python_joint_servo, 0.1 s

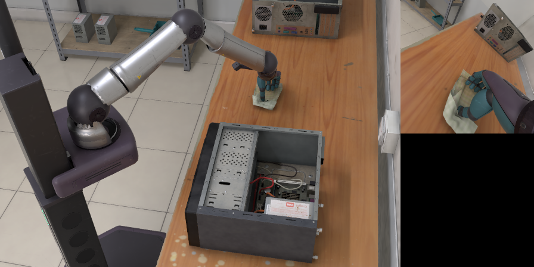R joints -2 71 -7 60 56 36 -87, 719 73 16, -4 -4 -100, 70 71 -5, 56, tips 15 14 124, 21 87 125, 4 82 125, -13 81 122, -28 83 110. Torso joints 692. Camera -205 -1105 1252, 35 63 -69, 84 -53 -7
arm.servo_j([-0.041, 1.246, -0.117, 1.043, 0.979, 0.629, -1.524])
arm.gripper.move(0.056)
arm.move_thumb(0.015, 0.014, 0.124)
arm.move_index(0.021, 0.087, 0.125)
arm.move_middle(0.004, 0.082, 0.125)
arm.move_ring(-0.013, 0.081, 0.122)
arm.move_little(-0.028, 0.083, 0.110)
torso.move(0.692)

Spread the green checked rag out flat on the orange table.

arm.servo_j([-0.027, 1.238, -0.106, 1.064, 0.985, 0.625, -1.545])
arm.gripper.move(0.069)
arm.move_thumb(0.015, 0.006, 0.124)
arm.move_index(0.021, 0.095, 0.124)
arm.move_middle(0.004, 0.093, 0.125)
arm.move_ring(-0.013, 0.088, 0.122)
arm.move_little(-0.027, 0.087, 0.110)
